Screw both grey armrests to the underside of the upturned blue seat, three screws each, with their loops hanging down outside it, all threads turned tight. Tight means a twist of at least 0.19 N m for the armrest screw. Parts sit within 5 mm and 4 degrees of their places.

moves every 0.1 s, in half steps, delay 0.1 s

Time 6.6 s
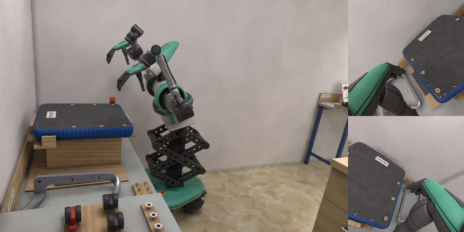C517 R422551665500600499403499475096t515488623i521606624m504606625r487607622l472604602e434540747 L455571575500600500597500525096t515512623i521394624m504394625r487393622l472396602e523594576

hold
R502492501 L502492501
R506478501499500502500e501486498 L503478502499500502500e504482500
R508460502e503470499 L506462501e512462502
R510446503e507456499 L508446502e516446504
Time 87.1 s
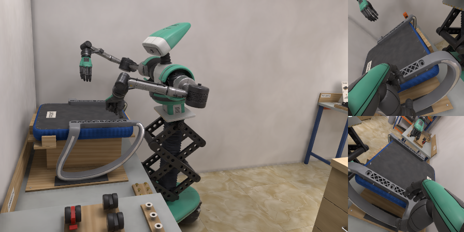C517 R368583693500600503526503403056t515512624i521582625m504582625r487583621l472584610e421566759 L449606556502600499553498415021t516479607i517431608m506457574r490460567l479461560e544558539

R488478576496510500500 L594524454503488504500i500502500e594458557
R491486550497508501500 L580544451t500501500e566474546
R495494522 L567562446502496501500t501497499
L560574442t500499500i500501500
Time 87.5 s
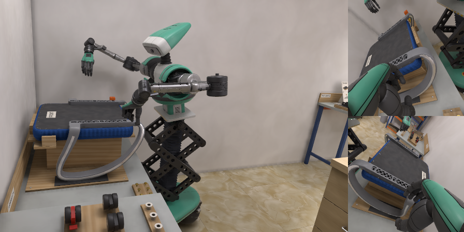C517 R366579706500600499520499402056t515512624i521582625m504582625r487583621l472584610e424565763 L466610548499600500558500419017t516477607i517433608m506457574r490460567l479461560e557552547

L556578440t500496498i501505498m500500499r500499498l500500499
L556580440t500499500i500501500m500500501r500500499l500499500
L555582442t501496499i501504499m500500499r500500499l500500499
L549584445500500500500t501499501i500498501m500500501r500500501l500500501
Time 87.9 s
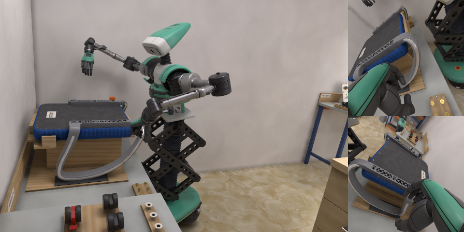C517 R365579707500600500519500402056t515512624i521582625m504582625r487583621l472584610e425565763 L480629535499600500559501419012t517473606i518435607m506457574r490460566l479461559e559551549

L540588449
L530594455
L521600459
L515600465
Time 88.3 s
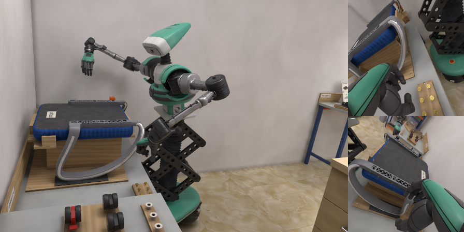C517 R365579707500600500519500402056t515512624i521582625m504582625r487583621l472584610e425565763 L488645526500600501559501419012t518472606i518434608m506457574r490460566l478461560e556554546

L509596471499500502500
L505586478
L503568486
L501546494
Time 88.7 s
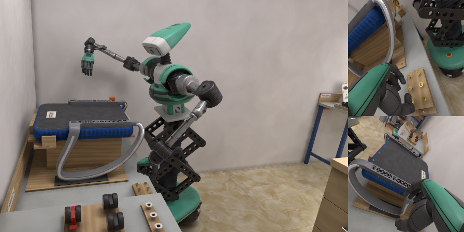C517 R365579707500600500519500402056t515512624i521582625m504582625r487583621l472584610e425565763 L491667519499600501559501419012t518472607i518434608m506457574r490460566l478461560e544563539

L501524498
L500508500
L500502500
hold
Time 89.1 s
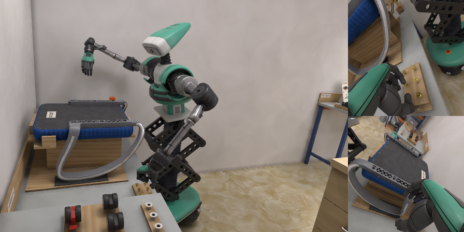C517 R365579707500600500519500402056t515512624i521582625m504582625r487583621l472584610e425565763 L491671519499600500559501419012t518472607i518434608m506457574r490460566l478461560e543565538

hold
hold
L503508499
L507518499
L510532499
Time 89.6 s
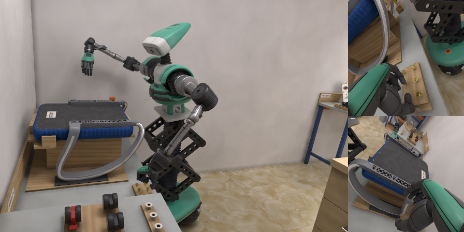C517 R365579707500600500519500402056t515512624i521582625m504582625r487583621l472584610e425565763 L491673518499600500559500419012t518472607i518434608m506457574r490460566l478461560e542565538

L511540497501500498500
L510540499
L505532498
L504522500
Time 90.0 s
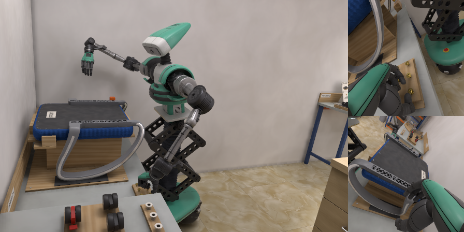C517 R365579707500600500519500402056t515512624i521582625m504582625r487583621l472584610e425565763 L493680518500600501559500419012t518472607i518434608m506457574r490460566l478461560e538568537

L502514501
L500506500
hold
hold
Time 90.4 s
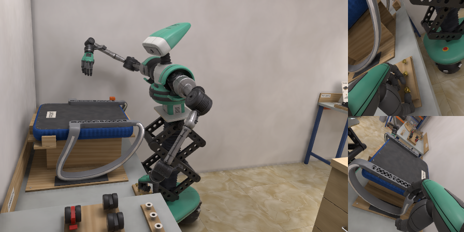C517 R365579707500600500519500402056t515512624i521582625m504582625r487583621l472584610e425565763 L493683518500600500559500419012t518472607i518434608m506457574r490460566l478461560e536570536

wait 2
Lt500495500i500505500
hold
Li500505500
Lt500498500i501505500
Li501505500
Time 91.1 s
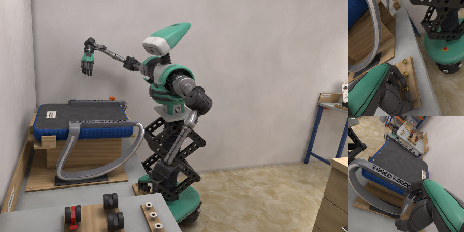C517 R365579707500600500519500402056t515512624i521582625m504582625r487583621l472584610e425565763 L493683518500600500559500419006t518468607i518438608m506457574r490460566l478461560e536570536

L500500500t500504500i501505500
Lt500501499i500501499
Lt500499499m500500498r500500498l500500498
L500498500i500500499m500500497r500500497
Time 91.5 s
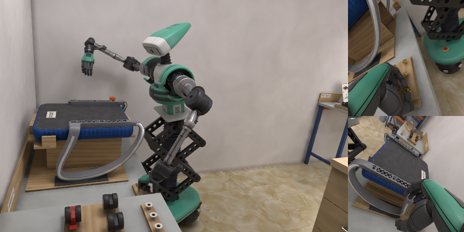C517 R365579707500600500519500402056t515512624i521582625m504582625r487583621l472584610e425565763 L493683518500600500559500419005t518470606i519442608m506457574r490460566l478461560e536570536

L500490500i500501500l501500497
L500486500m500500498r500499498
L500488500t500499500
hold
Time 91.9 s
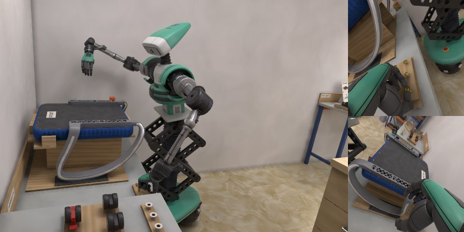C517 R365579707500600500519500402056t515512624i521582625m504582625r487583621l472584610e425565763 L493681518500600500559500419003t518468606i519442608m506457571r490459563l479461557e538569536

Li500502499m500500499
Lt500499499
hold
hold
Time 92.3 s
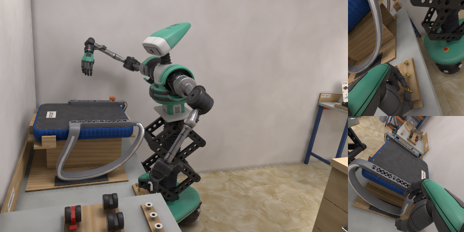C517 R365579707500600500519500402056t515512624i521582625m504582625r487583621l472584610e425565763 L493681518500600500559500419003t518467606i518442608m506457570r490459563l479461557e538569536

L502494501
L502484501
L499462506
L498440512500502500500
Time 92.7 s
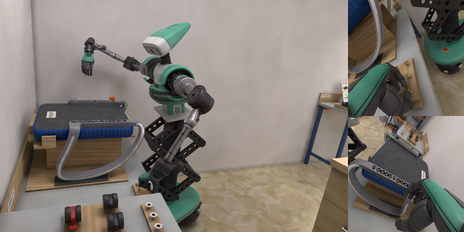C517 R365579707500600500519500402056t515512624i521582625m504582625r487583621l472584610e425565763 L493679518500600500559500419003t518467606i518442608m506457570r490459563l479461557e539568537

L495414518500504500500
L495398522500504500500
L494390524500504500500e558462532
L493388526500504500500
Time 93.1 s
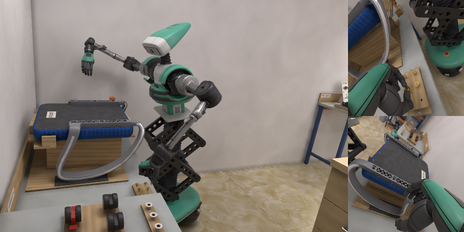C517 R365579707500600500519500402056t515512624i521582625m504582625r487583621l472584610e425565763 L492661522500600500557500418003t518467606i518442608m506457570r490459563l479461557e551558543

L484392528500504500500
L477398533
L462404539
L449410542
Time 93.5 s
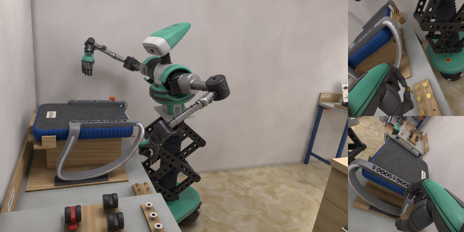C517 R365579707500600500519500402056t515512624i521582625m504582625r487583621l472584610e425565763 L488639528500600499556500417003t518467606i518442608m506457570r490459563l479461557e559552549

L438416546502498501500
L434420548500496500500
L433422550
L433422550501496498500
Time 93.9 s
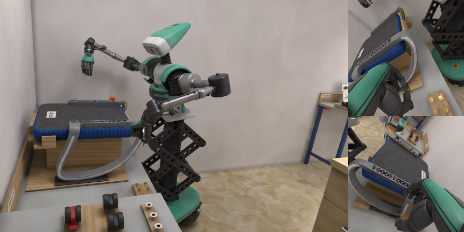C517 R365579707500600500519500402056t515512624i521582625m504582625r487583621l472584610e425565763 L475621538500600499557500418003t518467606i518442608m506457570r490459563l479461557e558551548

L432426552
L430434555502496501500
L426452562
L425468568499496502500
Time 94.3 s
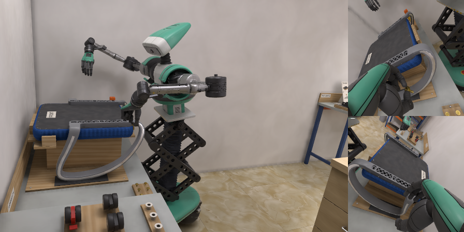C517 R365579707500600500519500402056t515512624i521582625m504582625r487583621l472584610e425565763 L460607549500600500559500419003t518467606i518442608m506457570r490459563l479461557e551554543

L423482576500496500500
L423488581500496500500
L422494582500496500500
L420494581499496502500
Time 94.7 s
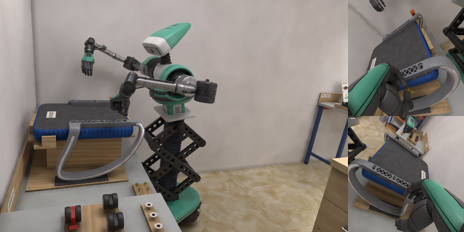C517 R365579707500600500519500402056t515512624i521582625m504582625r487583621l472584610e425565763 L444603564500600500561500420003t518467606i518442608m506457570r490459563l479461557e536562536

L420494581501496503500
L420492581501496503500
L421494580499494502500e392534497
L421496580499494502500
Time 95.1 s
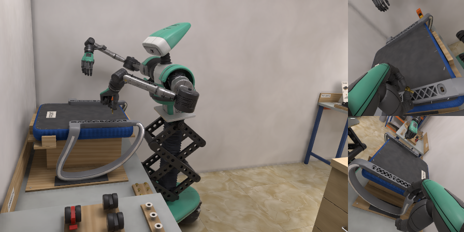C517 R365579707500600500519500402056t515512624i521582625m504582625r487583621l472584610e425565763 L427602581500600500563500422003t518467606i518442608m506457570r490459563l479461557e514571533

L421496580499492502500
L419500579500490500500
L418500578500490500500
L418500578501490503500e399506537
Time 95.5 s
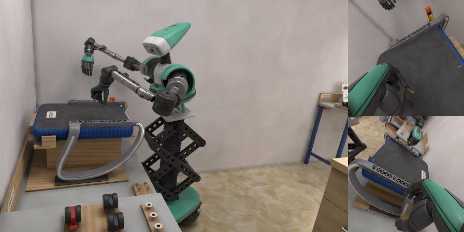C517 R365579707500600500519500402056t515512624i521582625m504582625r487583621l472584610e425564763 L410602597500600500567500426003t518467606i518442608m506457570r490459563l479461557e490576537

L418500578501492503500e404498545
L418502578499492502500
L416504577499492502500
L415508574499492502500
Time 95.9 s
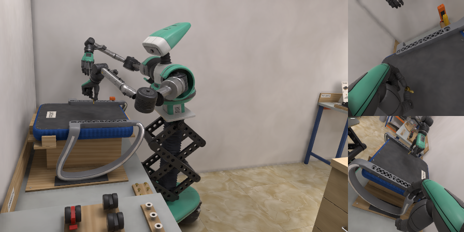C517 R365579707500600500519500402056t515512624i521582625m504582625r487583621l472584610e425564763 L393602614500600500571500429003t518467606i518442608m506457570r490459563l479461557e470576548

L413508573499492502500
L412508572499494502500
L412508572501494503500
L414508571501494503500e438482587
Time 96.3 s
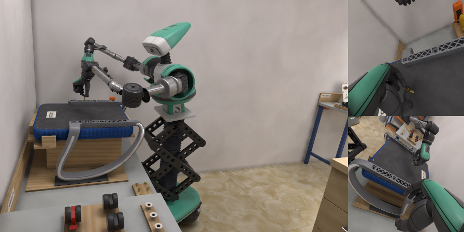C517 R365579707500600500519500402056t515512624i521582625m504582625r487583621l472584610e425564763 L375603629500600500574500433003t518467606i518442608m506457570r490459563l479461557e454575564

L414510571499494502500
L418510569499494502500
L430514564499494502500
L445518554e476484585
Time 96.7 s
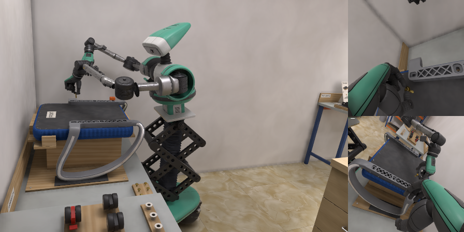C517 R365579707500600500519500402056t515512624i521582625m504582625r487583621l472584610e425565763 L358605644501600500577500436003t518467606i518442608m506457570r490459563l479461557e444571585

L463520541e485480560
L477520529501498503500e493482537
L488516514e496488519
L494508506e498492508
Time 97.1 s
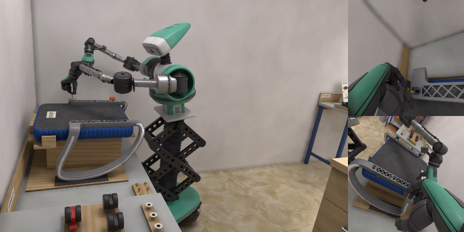C517 R365579707500600500519500402056t515512624i521582625m504582625r487583621l472584610e425564763 L351609653500600500578500437003t518467606i518442608m506457570r490459563l479461557e442567595

L499504502
hold
hold
hold
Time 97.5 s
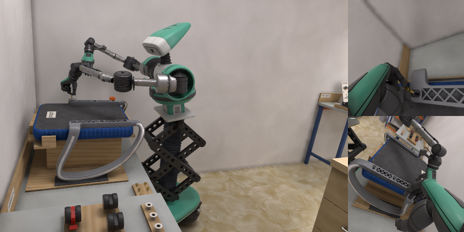C517 R365579707500600500519500402056t515512624i521582625m504582625r487583621l472584610e425565763 L351610653499600500578501437003t518467606i518442608m506457570r490459563l479461557e441567595

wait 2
L500502500499500502500
L502508501498500503500e503496490
L504512500499500506500e503496483
L504514500501500507500e503498479
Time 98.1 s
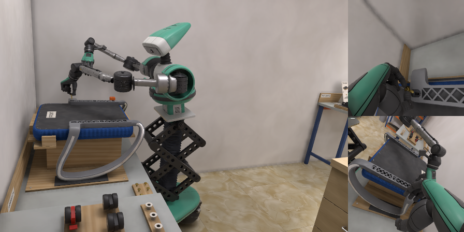C517 R365579707500600500519500402056t515512624i521582625m504582625r487583621l472584610e425565763 L351611653498600500578501437003t518467606i518442608m506457570r490459563l479461557e442567594

L504516500502500505500
L504514500500500504500
L501506498499500502500
hold
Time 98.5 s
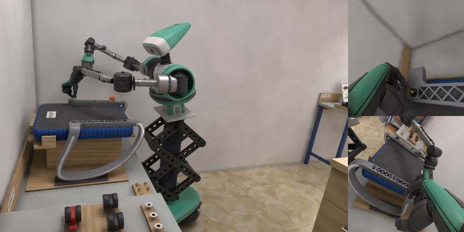C517 R365579707500600500519500402056t515512624i521582625m504582625r487583621l472584610e425565763 L351614653494600500578504437003t518467606i518442608m506457570r490459563l479461557e442567591

hold
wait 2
L502500501
L501504503
L502506501
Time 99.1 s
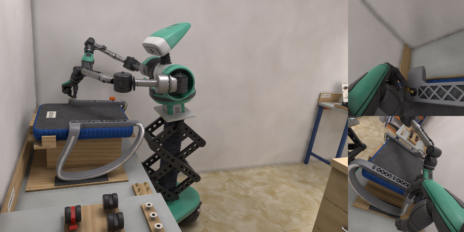C517 R365579707500600500519500402056t515512624i521582625m504582625r487583621l472584610e425565763 L352614653494600499578504437003t518467606i518442608m506457570r490459563l479461557e442568591

L500510500
L501512498
L501514498
L503512499
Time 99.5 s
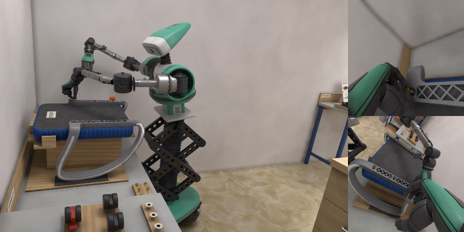C517 R365579707500600500519500402056t515512624i521582625m504582625r487583621l472584610e425565763 L352616653494600499578504437003t518467606i518442608m506457570r490459563l479461557e442568591

L503510499
L502506501t499499500
L500502500t500499500i500501500
Lt500501500i500499500
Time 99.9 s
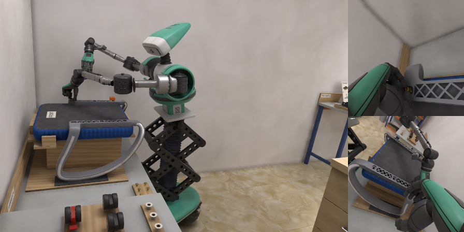C517 R365579707500600500519500402056t515512624i521582625m504582625r487583621l472584610e425565763 L352618653494600499578504437003t518467606i518442608m506457570r490459563l479461557e442570591

Lt500502500i500498500
Lt500503501i500497500
Lt500505501i499494500m500500501r500500501l500500501
Lt500504500i499493500m500500502r500500502l500500502
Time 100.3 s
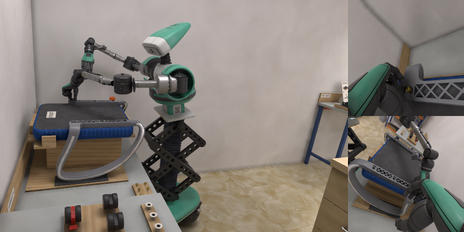C517 R365579707500600500519500402056t515512624i521582625m504582625r487583621l472584610e425565763 L352618653494600499578504437006t517469607i518440608m506457570r490459563l479461557e442570591

hold
Lm500500502r500500502l500500502
Lm500500502
Lm500500502r500501501
hold
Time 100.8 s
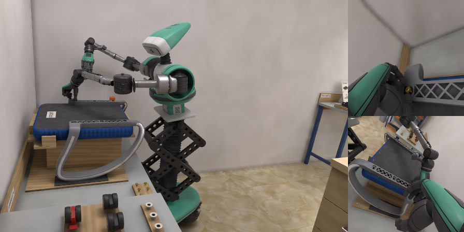C517 R365579707500600500519500402056t515512624i521582625m504582625r487583621l472584610e425565763 L352618653494600499578504437013t518473607i517433608m506457574r490460566l479461560e442570591

hold
L501490498
L503478499
L507462495
L514452487
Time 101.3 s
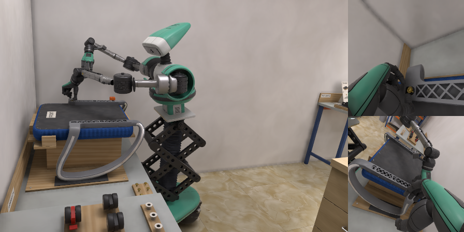C517 R365579707500600500519500402056t515512624i521582625m504582625r487583621l472584610e425565763 L352615653494600499578504437013t518473607i517433608m506457574r490460566l479461560e442568590

L527452467500502500500
L544464449501506498500e523480426
L561476428500506496500
L571484418500508496500
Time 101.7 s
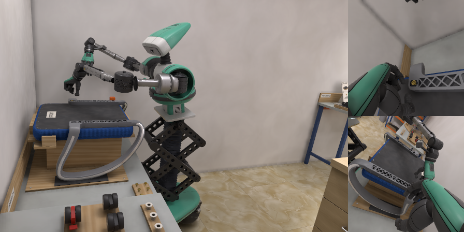C517 R365579707500600500519500402056t515512624i521582625m504582625r487583621l472584610e425565763 L360607644494600500576504435013t518473607i517433608m506457574r490460566l479461560e447564576

L577490415500508496500
L578492413500508496500
L577490412498508495500e566498415
L577490412498508495500e571496423
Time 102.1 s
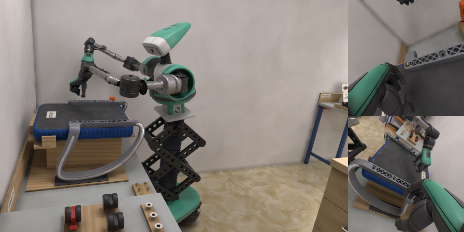C517 R365579707500600500519500402056t515512624i521582625m504582625r487583621l472584610e425565763 L374605629496600500573503432013t518473607i517433608m506457574r490460566l479461560e456565561

L577490415500510496500e574500429
L577492415500510496500e580504435
L578496413500508496500e583506441
L578496413500506496500e589504447
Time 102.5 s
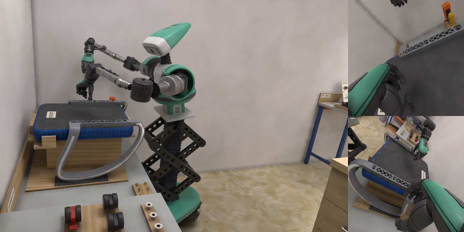C517 R365579707500600500519500402056t515512624i521582625m504582625r487583621l472584610e425565763 L392603609498600500568501427013t518473607i517433608m506457574r490460566l479461560e476565543

L580500414499506497500e593506453
L577500415499508497500e595504461
L577502415499508497500e598502468
L578502413501506498500e603498475
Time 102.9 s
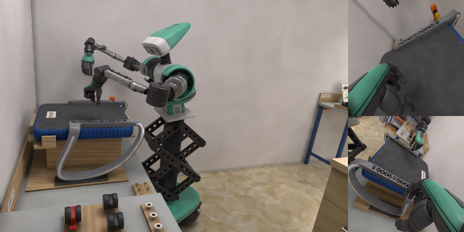C517 R365579707500600500519500402056t515512624i521582625m504582625r487583621l472584610e425565763 L408602592499600500565501424013t518473607i517433608m506457574r490460566l479461560e496566535

L578504413501506498500
L578504413501506498500
L577508415499506497500
L576508414
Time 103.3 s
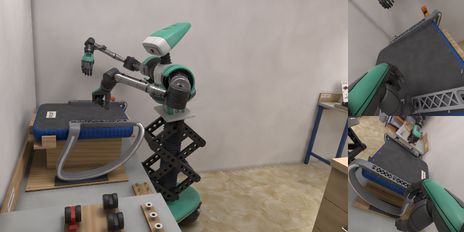C517 R365579707500600500519500402056t515512624i521582625m504582625r487583621l472584610e425565763 L423603577499600500563501422013t518473607i517433608m506457574r490460566l479461560e512566532

L577508412501504498500
L577508412501504498500
L576508414501504498500
L575512416501504498500
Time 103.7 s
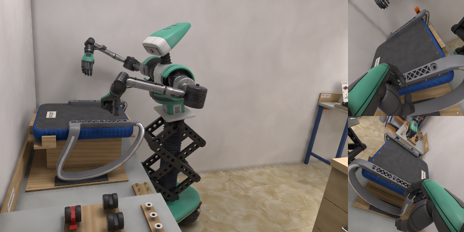C517 R365579707500600500519500402056t515512624i521582625m504582625r487583621l472584610e425565763 L438605559499600500561501421013t518473607i517433608m506457574r490460566l479461560e531564534

L574522420
L570536427500502500500e556494522
L567554437
L564566442
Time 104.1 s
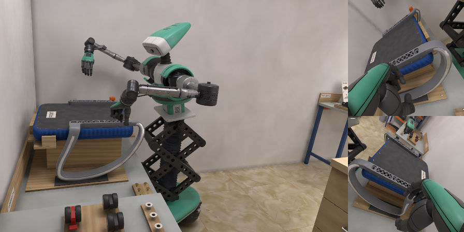C517 R365579707500600500519500402056t515512624i521582625m504582625r487583621l472584610e425564763 L455612542499600500559501420013t518473607i517433608m506457574r490460566l479461560e548561540

L565574445
L562576446
L563578448
L561578449
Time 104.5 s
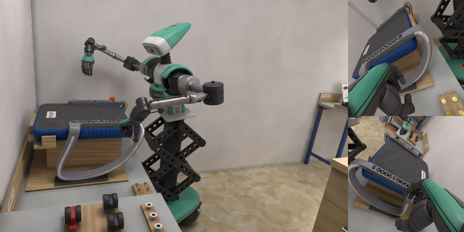C517 R365579707500600500519500402056t515512624i521582625m504582625r487583621l472584610e425564763 L469628531499600500559501419013t518473607i517433608m506457574r490460566l479461560e553560544

L556580449500500500500
L550584452
L538592457
L524596461
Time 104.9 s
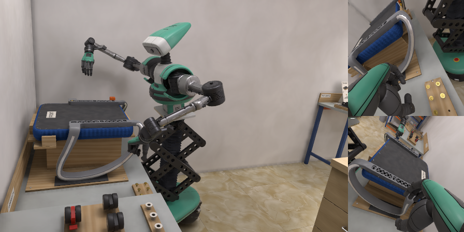C517 R365579707500600500519500402056t515512624i521582625m504582625r487583621l472584610e425564763 L480646521499600500559501419013t518473607i517433608m506457574r490460566l479461560e551561542

L515600465
L510598469500500500500
L506588476
L504574484
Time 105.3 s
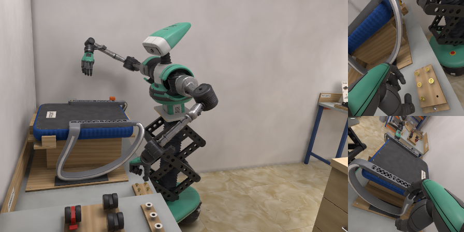C517 R365579707500600500519500402056t515512624i521582625m504582625r487583621l472584610e425564763 L483665515500600501559501419013t518473607i517433608m506457574r490460566l479461560e540566537

L502550492
L501530498
hold
hold
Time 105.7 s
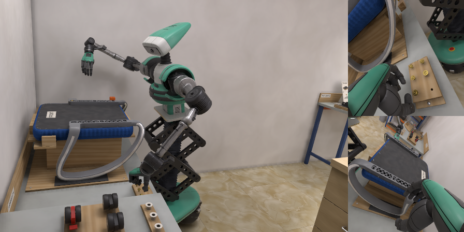C517 R365579707500600500519500402056t515512624i521582625m504582625r487583621l472584610e425564763 L483673514500600500559500419013t518473607i517433608m506457574r490460566l479461560e536569536

hold
L500500500
L500502500
L500508500
L499518502
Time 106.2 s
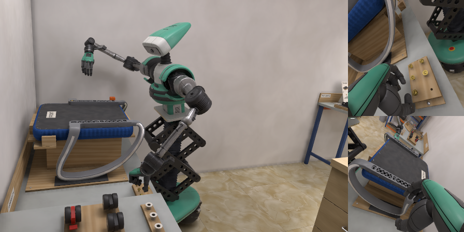C517 R365579707500600500519500402056t515512624i521582625m504582625r487583621l472584610e425564763 L483673514500600500559500419013t518473607i517433608m506457574r490460566l479461560e535569536

L501530503
L502538501
L500534500
L500526500
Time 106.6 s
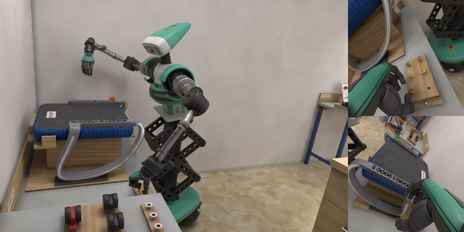C517 R365579707500600500519500402056t515512624i521582625m504582625r487583621l472584610e425564763 L483680514500600500559500419013t518473607i517433608m506457574r490460566l479461560e531572535

L500516500
L500510500
L500504500
hold
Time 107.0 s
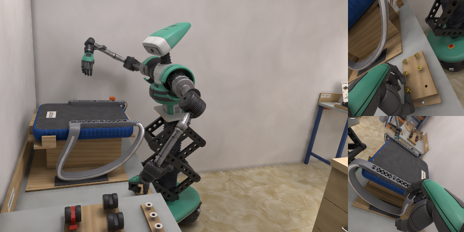C517 R365579707500600500519500402056t515512624i521582625m504582625r487583621l472584610e425564763 L483683514500600500559500419013t518473607i517433608m506457574r490460566l479461560e529574535

hold
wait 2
L503498499t500497500i500503500
Lt500495500i501505500
L502500501i501505500
